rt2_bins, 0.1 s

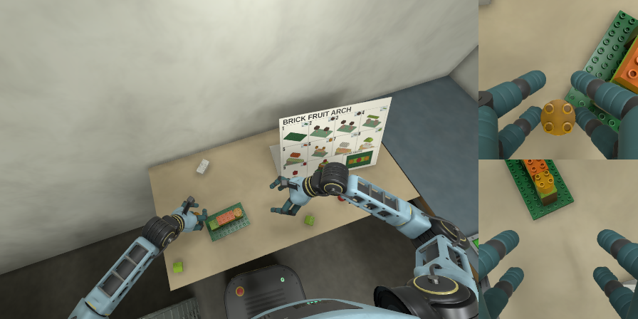R 403 -89 950, 15 55 -82, 97 -25 0, 63, tips 19 -40 131, 19 40 131, -19 40 131, -19 -40 131. L 444 191 869, 37 -38 -85, -73 -68 0, 19, tips 19 18 131, 19 -18 131, -19 -21 132, -19 22 132. Base. Camera 205 72 1708, 44 -8 -89, -24 -97 -3

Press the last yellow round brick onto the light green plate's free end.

0 128 128 128 128 128 128 110 128 128 128 128 128 128 128 128 128 128 128 128 123 122 130 127 129 114 209 128 128 128 128 128 128 128 129 128 128 127 128 128 128 128
